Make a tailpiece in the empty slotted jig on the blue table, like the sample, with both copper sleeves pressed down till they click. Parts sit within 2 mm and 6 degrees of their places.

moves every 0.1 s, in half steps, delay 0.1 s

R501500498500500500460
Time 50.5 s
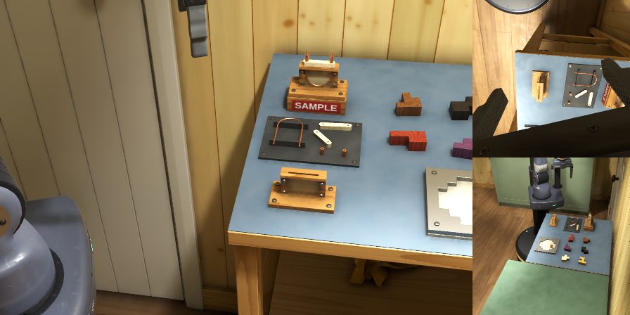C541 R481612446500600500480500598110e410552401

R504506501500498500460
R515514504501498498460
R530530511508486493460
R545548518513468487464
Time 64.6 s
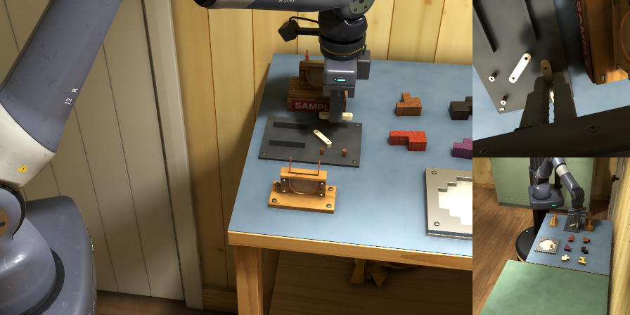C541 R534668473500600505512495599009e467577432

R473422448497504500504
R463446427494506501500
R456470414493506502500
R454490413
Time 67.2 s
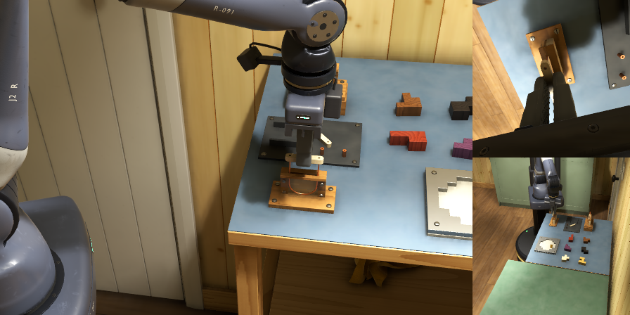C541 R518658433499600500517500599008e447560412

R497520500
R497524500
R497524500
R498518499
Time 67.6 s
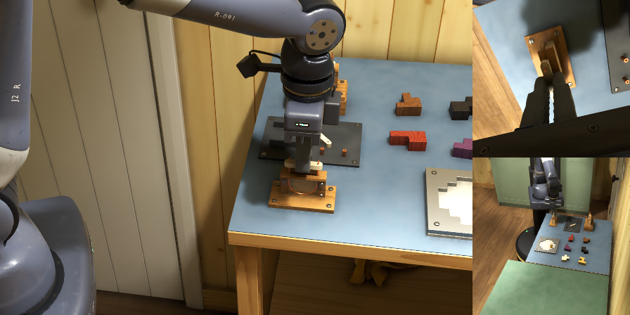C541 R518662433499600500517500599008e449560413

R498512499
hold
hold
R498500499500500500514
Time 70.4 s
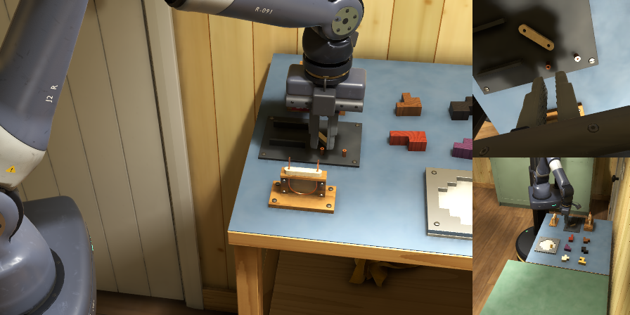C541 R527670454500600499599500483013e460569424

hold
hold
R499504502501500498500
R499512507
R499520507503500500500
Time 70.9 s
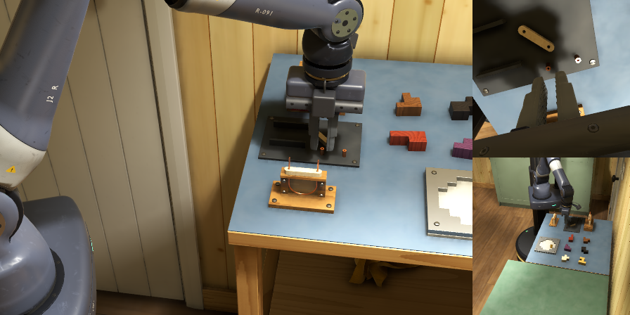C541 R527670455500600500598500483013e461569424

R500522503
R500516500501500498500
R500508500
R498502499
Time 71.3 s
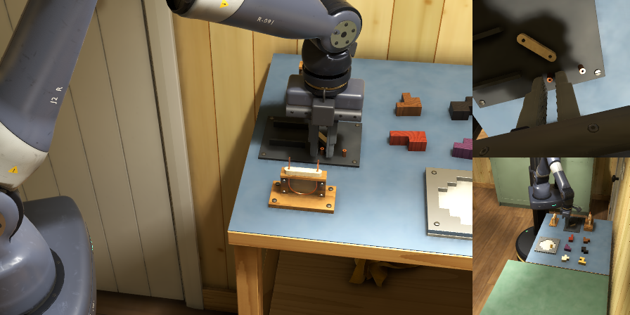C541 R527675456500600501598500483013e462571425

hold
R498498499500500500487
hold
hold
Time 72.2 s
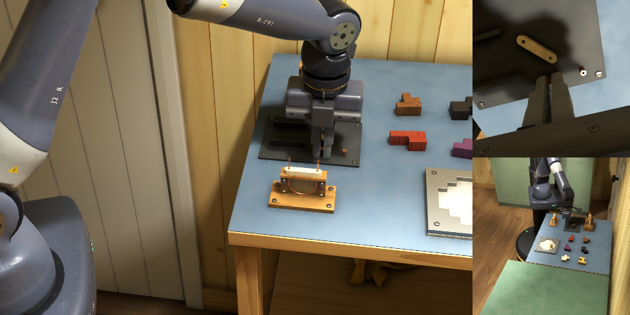C541 R527675456500600501598500483005e462571425

R498452496
R496434492
R488420480
R476422463
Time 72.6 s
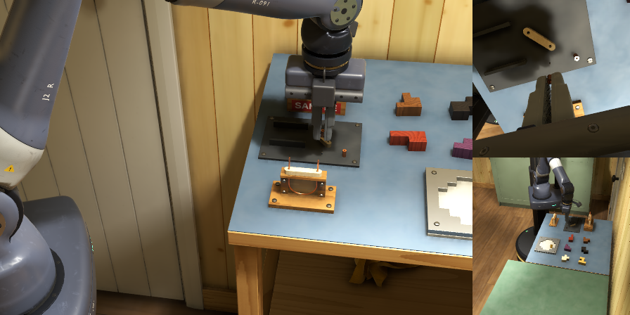C541 R526664455501600501599500483005e459568423

R462444442
R453470427
R453490424
R455500431
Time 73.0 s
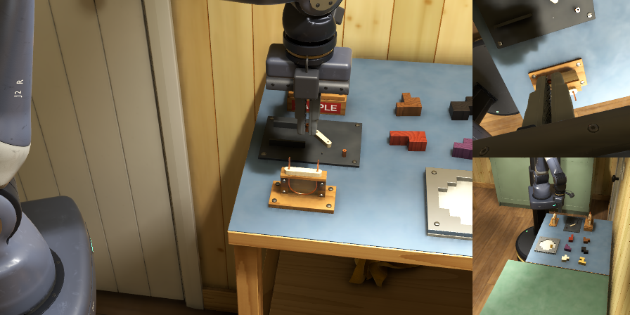C541 R518653442501600501599499483005e448560415

R467502451
R481502469
R491502485
R497500495
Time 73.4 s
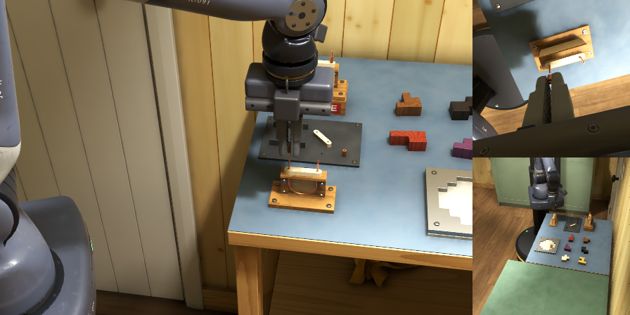C541 R512654432501600501599500483005e440557410

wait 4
R500500500
hold
hold
hold
R500506500
R500514503
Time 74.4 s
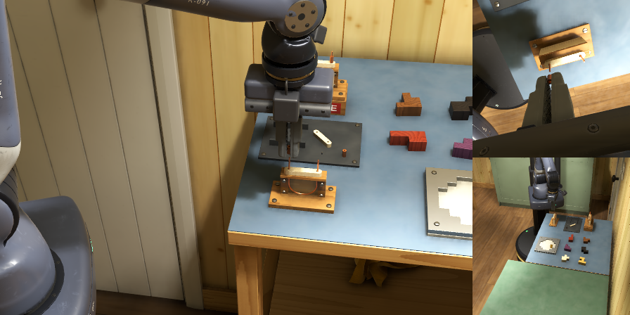C541 R512654432501600501598500483005e440557410

R500512503
R500506500
R498504499
R498504499
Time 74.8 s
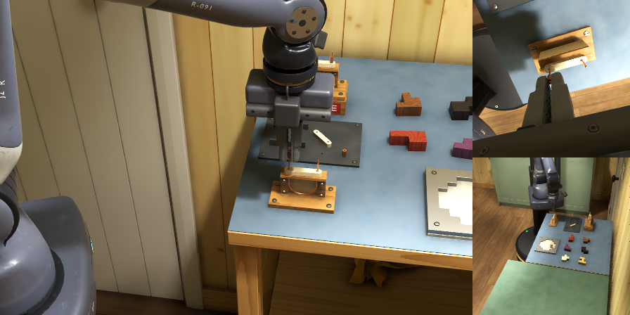C541 R513657433500600501599500483005e442557411

R500504500
hold
R498500499
hold
hold
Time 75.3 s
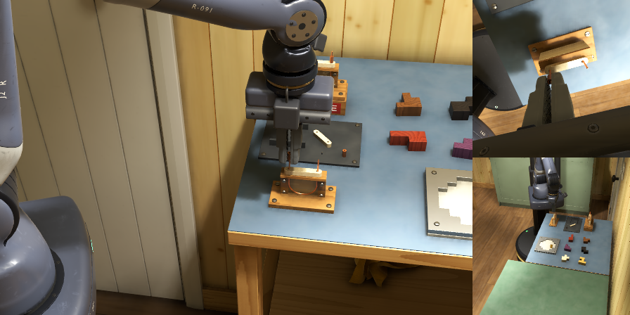C541 R512658433500600501599500483005e442557411

hold
R500510500
R500522500
R498520499
R498512499500500500510
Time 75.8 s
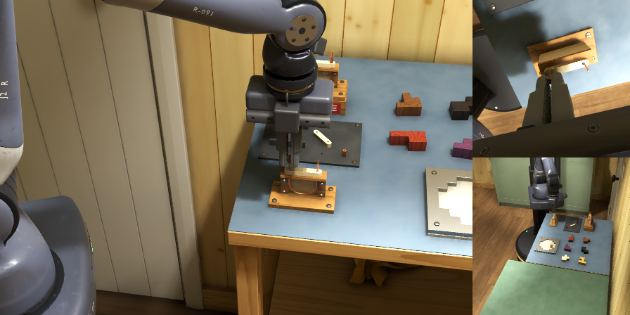C541 R513660433500600501598500483005e443558411

R498506499500500500505
hold
hold
R500496500
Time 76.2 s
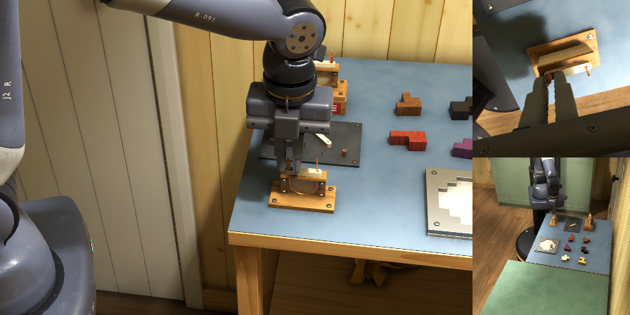C541 R513662433500600501598500483010e444558412

R499490502
R499484502
R499484502
hold
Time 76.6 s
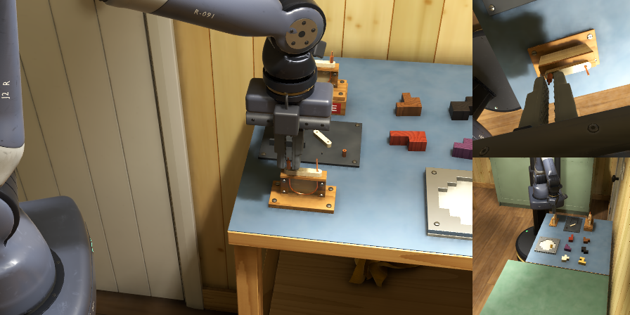C541 R513660434500600501598500483010e443558412

R500496500
R501498498500500500497
hold
hold
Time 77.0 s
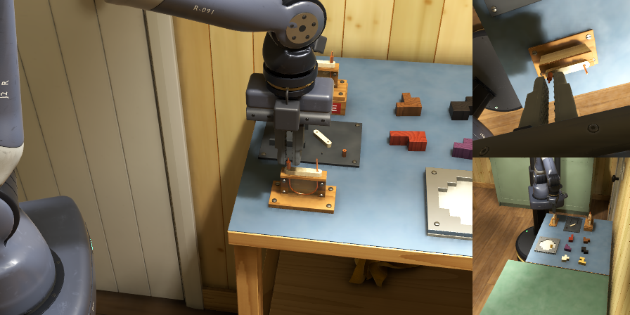C541 R513659434500600501599500483007e443558411

hold
hold
R498502499
R501504498
R503504500
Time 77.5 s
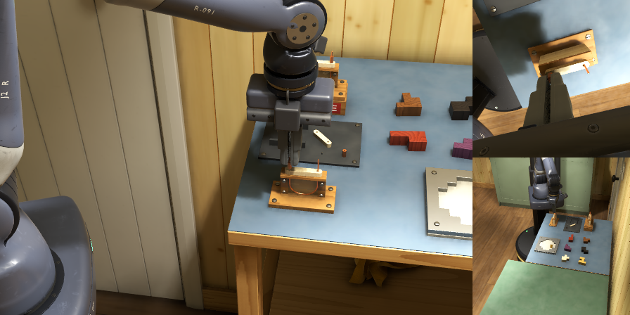C541 R513659434500600501598500483003e443558411

R503504500
R501504498
hold
hold
R502510497
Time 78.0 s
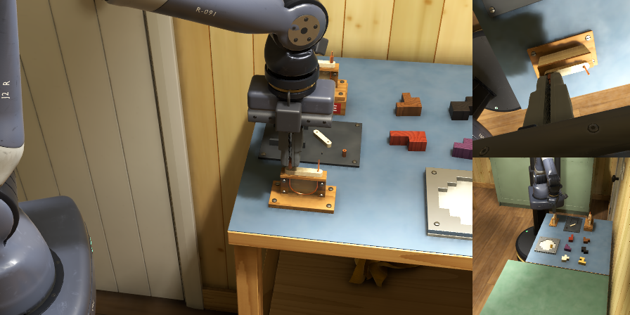C541 R513660434500600501599500483003e444558412

R505516497
R507522498
R508530496
R510534497
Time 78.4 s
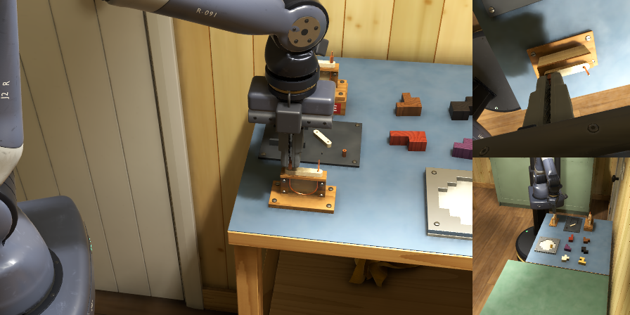C541 R513660434500600501599500483004e444558412

R511540496
hold
hold
R505528497
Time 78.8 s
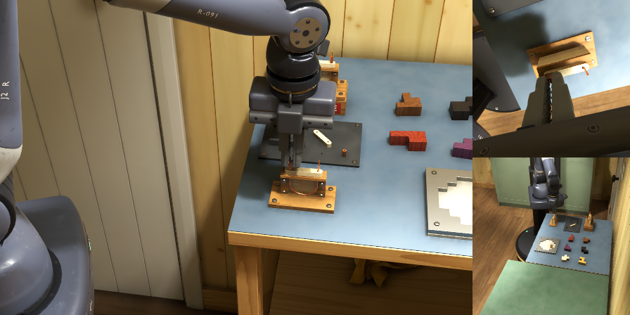C541 R513660434500600501599501483005e445559412

R502518497
R501508498
R500502497
hold
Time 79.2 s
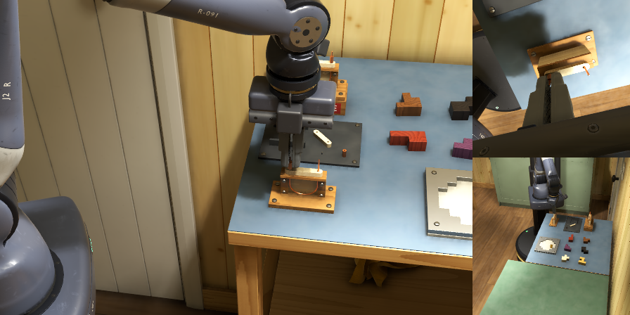C541 R513660434500600501599501483004e444559412

R501502498
hold
hold
R501502498501500498510
hold
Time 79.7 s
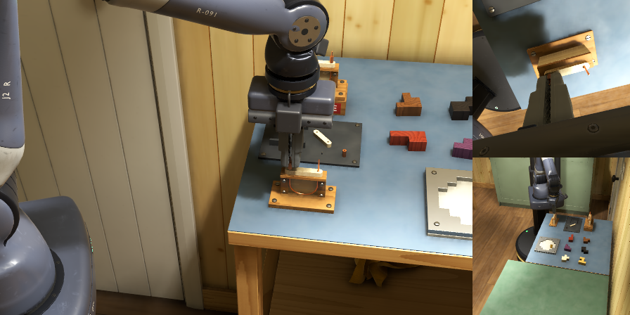C541 R513660434500600501599500483004e444558412

hold
hold
R498500499
R500490500
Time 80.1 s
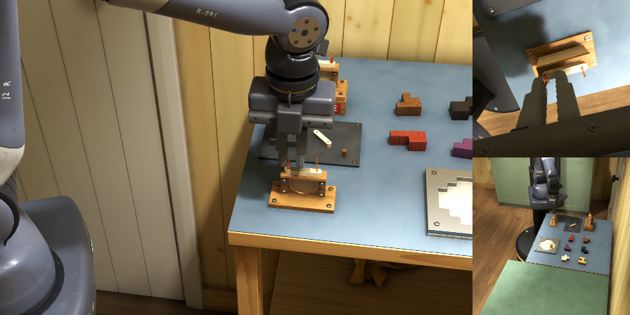C541 R513660434501600501599500483014e444558412

R505480504
R525476520
R544480538
R560490553
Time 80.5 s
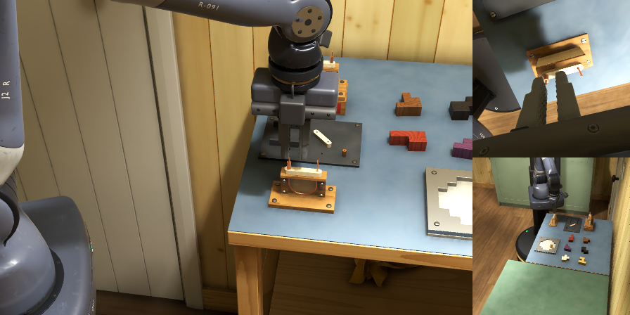C541 R516656436501600501598499483014e444558412

R566504558499500502500
R565524557
R554540548
R536550531
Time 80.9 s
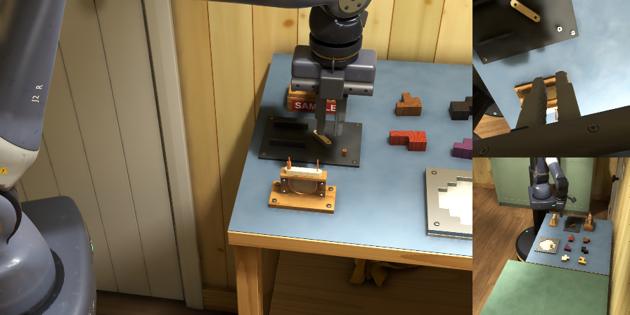C541 R530657448499600500599501483014e457566419

R520554516
R506540505
R502526501
R498512499
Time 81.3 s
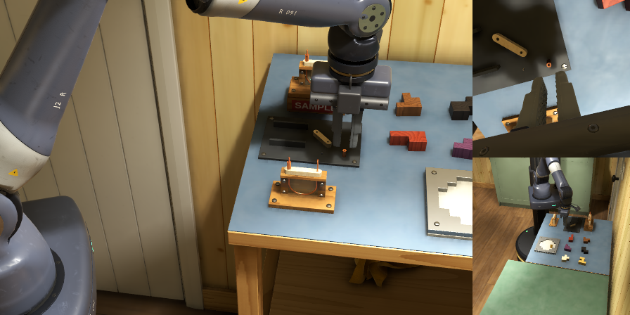C541 R535668453500600500599500483014e465572423

hold
hold
hold
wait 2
R499506502
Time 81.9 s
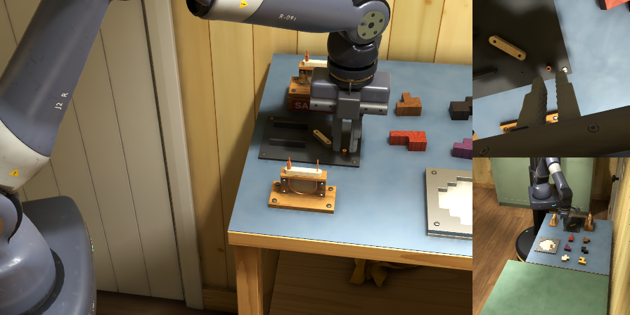C541 R535670453500600501599500483014e466573424

R499514507
R499520507
R500522503
R500518500
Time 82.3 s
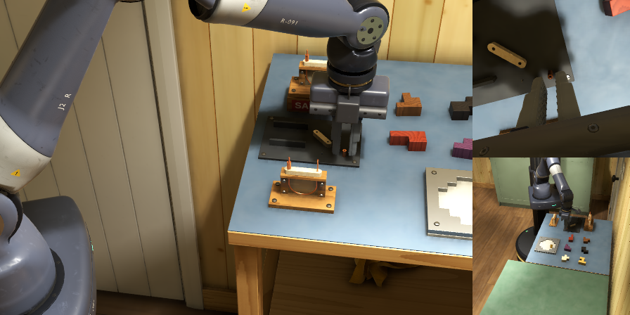C541 R535673454500600500599500483014e467574425

R498510499
hold
hold
R498498499501500498487
hold
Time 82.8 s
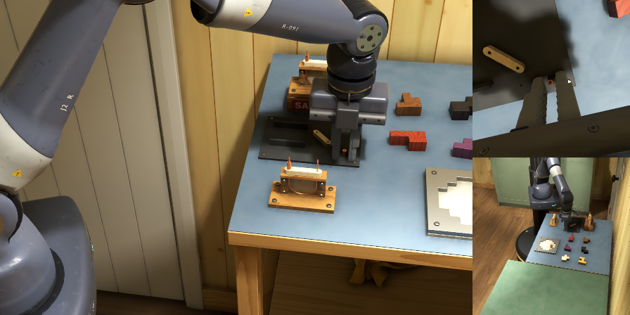C541 R535675455500600500599500483014e468575425

hold
hold
hold
hold
R500488497
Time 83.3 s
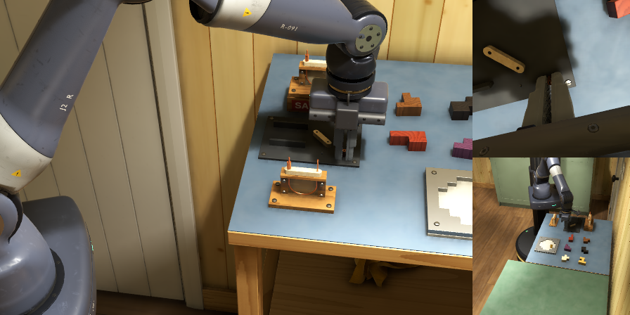C541 R535675455500600501599500483005e468575425

R500474497
R498452499
R497436495
R488422480
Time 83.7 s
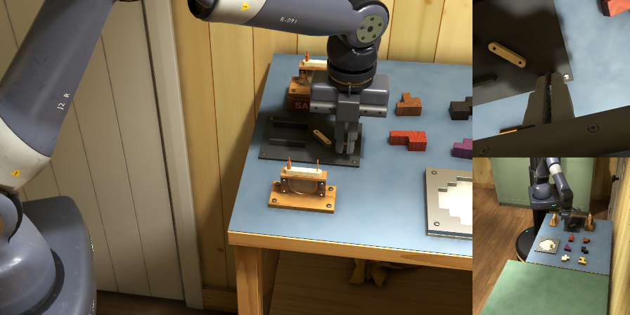C541 R536670454500600501599500483005e466573424

R479422463
R466442443
R457468425
R457488422499500502500
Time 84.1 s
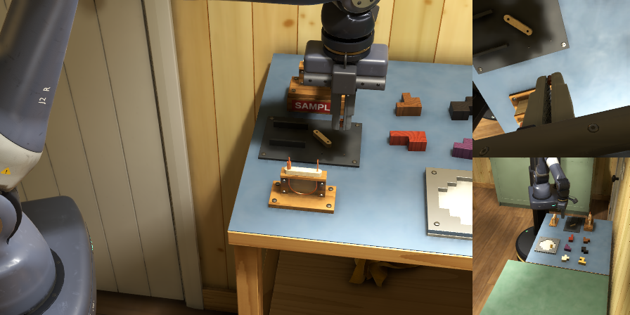C541 R531655447501600501599499483005e457566419

R461500430
R471504449
R481502469
R491500485
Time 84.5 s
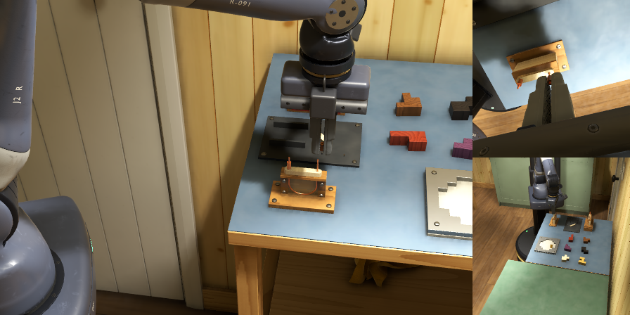C541 R523654432500600501599500483005e449560412

hold
hold
hold
R500506503
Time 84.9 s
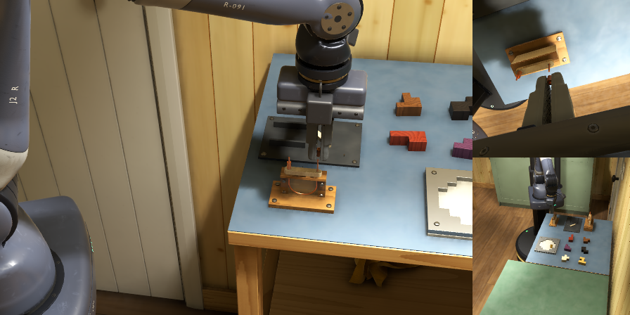C541 R523654431500600500599500483005e448560411

R499512504
R499512504
R499508502
hold
